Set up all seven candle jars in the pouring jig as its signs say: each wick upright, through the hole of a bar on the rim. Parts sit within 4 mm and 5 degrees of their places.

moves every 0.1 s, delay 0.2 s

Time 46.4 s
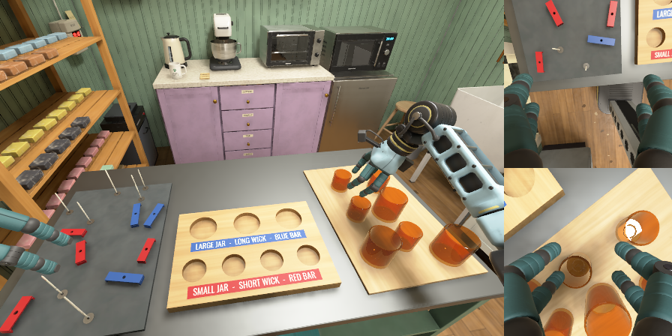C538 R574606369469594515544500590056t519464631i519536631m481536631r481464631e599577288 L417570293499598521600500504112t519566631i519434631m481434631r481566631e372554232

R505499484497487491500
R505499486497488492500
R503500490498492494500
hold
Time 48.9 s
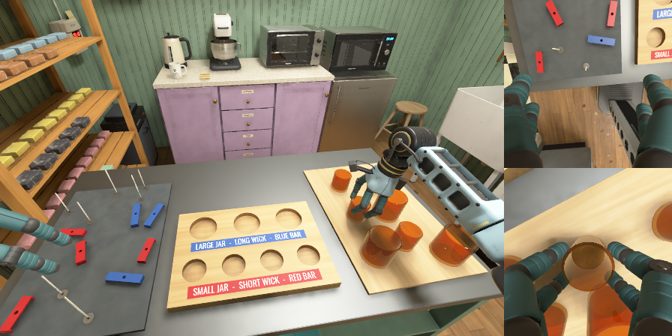C538 R576622363480598506527500596037t519474631i519526631m481526631r481474631e600580285 L417570293499598521600500504112t519566631i519434631m481434631r481566631e372554232

R497490498t499517494i500470488m500471488r500529488
R492480495t499515496i500473490m500474490r500526490
R478474490t499513496i500475491m500476491r500524491e498499502
R463474484500501500500i500476492m500477492r500523492e496502502
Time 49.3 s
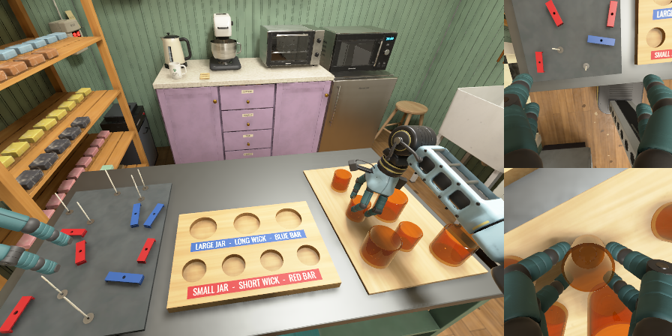C538 R575619362480598506527500596035t519475630i519526631m481526631r481475630e600580285 L417570293499598521600500504112t519566631i519434631m481434631r481566631e372554232

R449480479t499512496i500477492r500522492e492507503
R441486475
R437492474t500513497i500476492m500476492r500523492
R436495473499501500500e487504508
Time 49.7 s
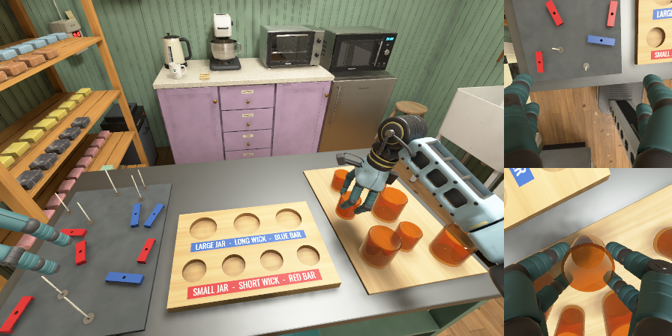C538 R557612355481598506528499596036t519474630i519526631m481526631r481474630e599582286 L417571293499598521600500504112t519566631i519434631m481434631r481566631e372554232

R435497473t500514496i500474491m500475491r500525491e485502510
R435497473e481502512
R435497473499501501500e479499514
R435497473i500476491m500476491r500524491e475498516
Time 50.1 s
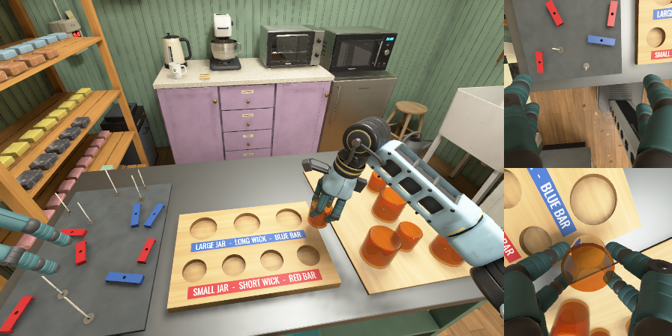C538 R538611347481598506529499596036t519474630i519526631m481525631r481475631e594583289 L417571293499598521600500504112t519566631i519434631m481434631r481566631e372554232

R436497473500501500500e470500516
R436497473500501500500e467498517
R436497473e465493518
R437497474
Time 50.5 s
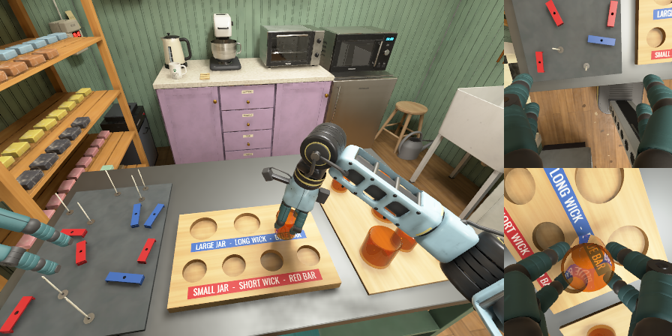C538 R513610337482598506530500595036t519474630i519526631m481525631r481475630e584583294 L417571293499598521600500504112t519566631i519434631m481434631r481566631e372554232

R437497474500501501500
R437497474
R437497473500501500500
R438498474500501500500
